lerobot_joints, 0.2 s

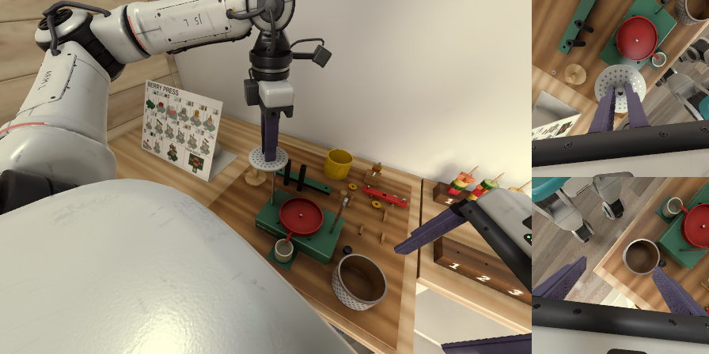R joints 132 20 -128 107 -38 60 -79, 362 -49 220, -19 17 -97, 69 72 -1, 121. L joints 123 67 -104 115 -71 100 18, 380 313 272, 0 1 -100, -51 -86 0, 19. Torso joints 378. Base. Head 46 45. Camera 126 59 550, 49 51 -71, 72 -69 0
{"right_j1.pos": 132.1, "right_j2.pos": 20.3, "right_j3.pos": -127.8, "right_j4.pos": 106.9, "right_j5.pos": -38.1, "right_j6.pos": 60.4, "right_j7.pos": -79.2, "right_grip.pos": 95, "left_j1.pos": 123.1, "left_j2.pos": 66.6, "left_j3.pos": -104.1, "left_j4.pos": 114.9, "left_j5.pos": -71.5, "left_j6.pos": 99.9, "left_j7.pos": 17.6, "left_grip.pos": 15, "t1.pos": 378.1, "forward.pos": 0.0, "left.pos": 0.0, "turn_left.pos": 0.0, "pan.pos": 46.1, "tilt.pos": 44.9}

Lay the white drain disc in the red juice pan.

{"right_j1.pos": 126.9, "right_j2.pos": 16.6, "right_j3.pos": -130.3, "right_j4.pos": 105.0, "right_j5.pos": -37.7, "right_j6.pos": 51.8, "right_j7.pos": -73.5, "right_grip.pos": 95, "left_j1.pos": 120.0, "left_j2.pos": 58.5, "left_j3.pos": -104.4, "left_j4.pos": 113.0, "left_j5.pos": -71.2, "left_j6.pos": 94.4, "left_j7.pos": 21.7, "left_grip.pos": 8, "t1.pos": 377.8, "forward.pos": 0.0, "left.pos": -0.1, "turn_left.pos": 0.0, "pan.pos": 46.0, "tilt.pos": 44.8}
